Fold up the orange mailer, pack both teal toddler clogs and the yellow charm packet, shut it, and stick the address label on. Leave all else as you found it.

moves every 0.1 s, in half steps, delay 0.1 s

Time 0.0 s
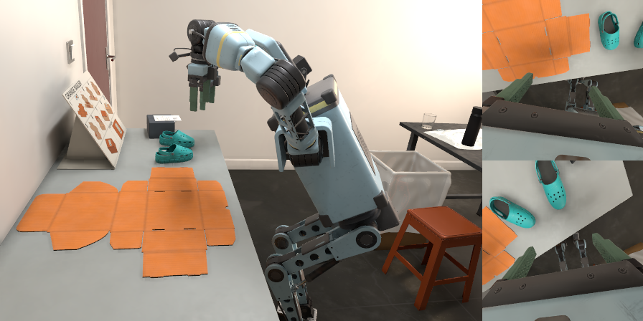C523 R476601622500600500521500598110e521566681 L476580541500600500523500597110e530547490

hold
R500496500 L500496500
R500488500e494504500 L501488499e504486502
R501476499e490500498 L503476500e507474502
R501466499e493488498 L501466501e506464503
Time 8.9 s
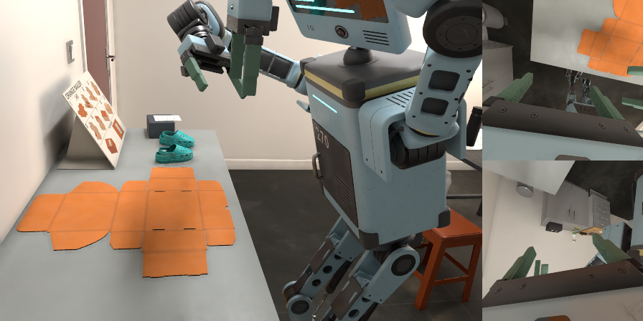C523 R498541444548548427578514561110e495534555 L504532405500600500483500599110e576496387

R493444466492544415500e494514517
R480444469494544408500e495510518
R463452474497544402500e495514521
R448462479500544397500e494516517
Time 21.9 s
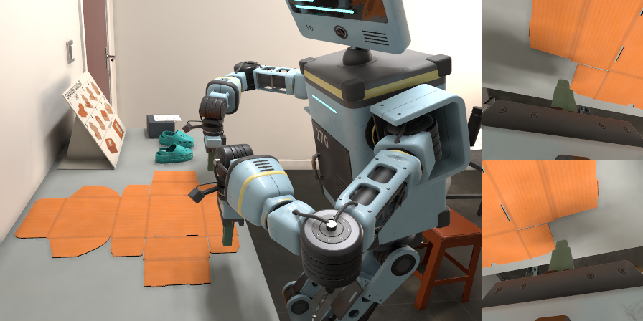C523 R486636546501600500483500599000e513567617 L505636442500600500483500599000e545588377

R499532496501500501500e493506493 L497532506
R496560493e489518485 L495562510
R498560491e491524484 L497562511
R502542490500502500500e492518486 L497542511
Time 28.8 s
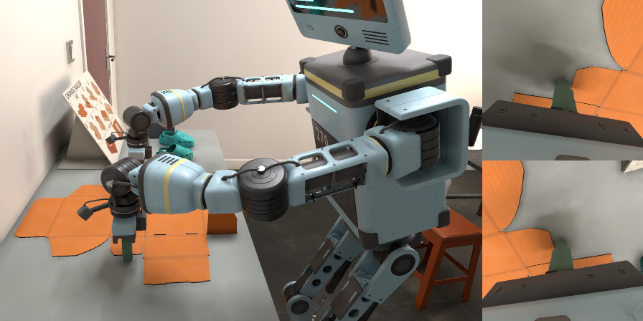C523 R428647535500600500483500598000e493575572 L445647436500600500482500598000e519583415

R503506486 L499508520
R501502486 L498506521
R502492487 L498496518
R500478492e497482503 L498482513
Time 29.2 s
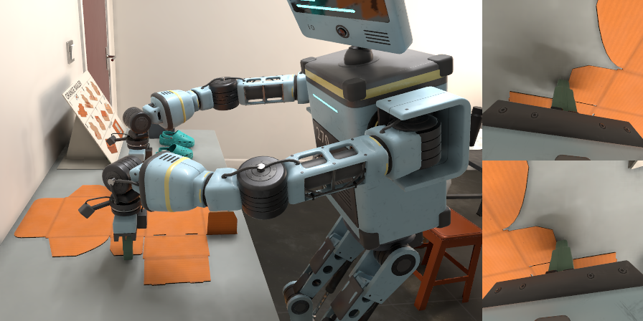C523 R428647533500600501483499599000e492575571 L445647438500600499482501598000e518583416

R500466489e496474504 L498468515
R504462483 L498462518
R505466479 L498466521e494478503
R504472478 L496472522
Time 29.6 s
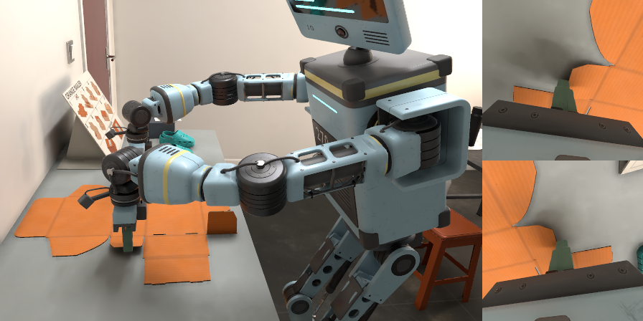C523 R428639532500600501483499599000e492570572 L445640439500600499482501598000e517580416

R502500496496500498500 L501498504506500500500
R496528517493500498500 L504528483508500500500
R496542520490500498500 L504542480508502500500
R498538513492500500500 L502536487507500502500
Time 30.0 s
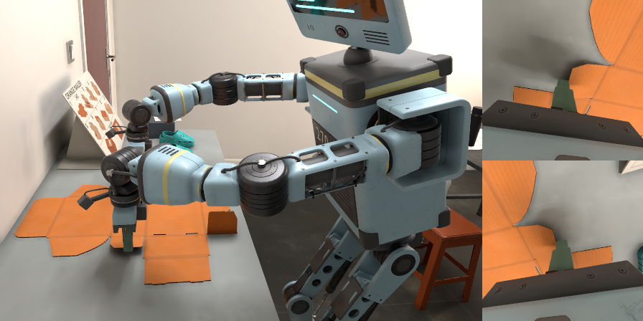C523 R428643534501600497483503598000e492573574 L445643437500600503483497599000e519582414

R501522499493500498500 L500524503507500502500
R503508489493500498500 L498508513510500502500
R502496485482500498500 L498496515520500504500
R503492486471500495500 L498492513529500505500
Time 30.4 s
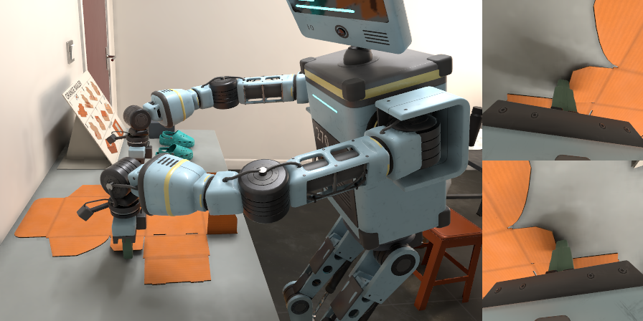C523 R428646533502599489483511598000e493575575 L445646439498599512483488598000e520584412

R504486483463500493500 L498486518535500506500
R504484478463500493500 L496484522537500507500
R504482475465500494500 L496482525534500507500
R505480471472498496500 L495480529528500507500
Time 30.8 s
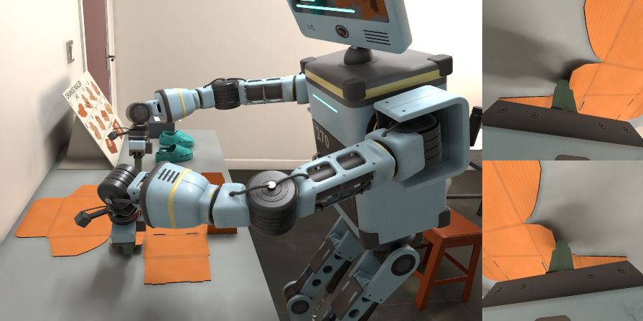C523 R428642531506593464485537592000e495578580 L445642441494593536484464592000e523587406

R506472465486498502500 L494470535514502509500
R507464458500500511500e501478521 L493462539497500511500
R508464449506502516500e497470514 L488464549487498512500
R513478437512502516500 L487478566483500511500e481480526
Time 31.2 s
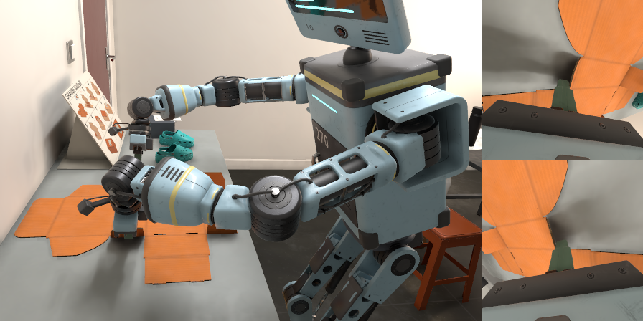C523 R430635522500592461482538591000e495574583 L443635449486592537487462591000e523587405

R513504431511500515500 L489504570484500509500
R510520434508500514500 L486520565485498511500
R509540448509502510500 L491540552488498505500
R507548461513502505500 L493546539489498500500
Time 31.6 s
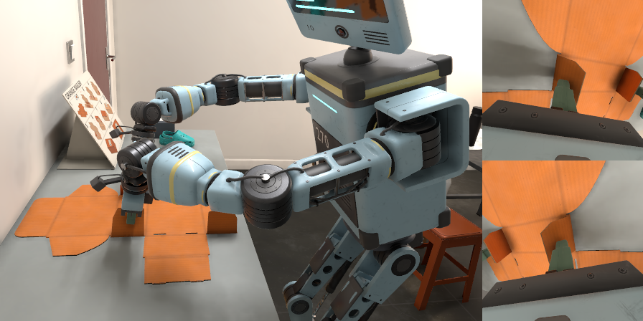C523 R432638508490594469479529593000e493574577 L441638464481594527488471595000e520586414

R504548478513502502500 L495548521487498498500
R502536490513502502500 L498538510487498498500
R500496497 L500496503
R501460499500500500500 L501460501500500500500
